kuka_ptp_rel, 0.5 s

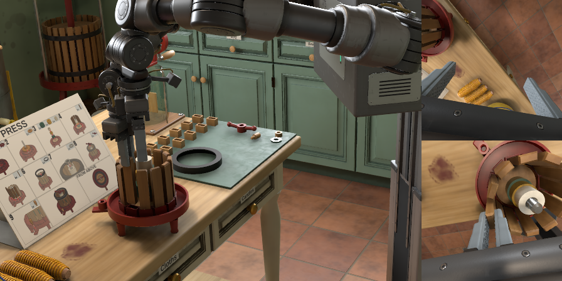R joints 97 -7 -126 51 -64 28 9, 635 -55 207, -1 0 -100, -59 -81 0, 11. L joints 110 14 -113 80 -75 23 155, 595 152 331, 0 0 -100, 0 100 0, 110. Torso joints 850. Base. Camera 573 1552 916, -8 -92 -39, -99 12 -6

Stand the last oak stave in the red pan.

R: PTP_REL {A1 -3.23, A2 -0.87, A3 -1.38, A4 -2.87, A5 1.72, A6 -0.72, A7 -0.75}
R: GRIP(0.0)
L: PTP_REL {A1 -0.01, A2 -0.08, A3 -0.04, A4 -0.14, A5 -0.01, A6 0.05, A7 -0.07}
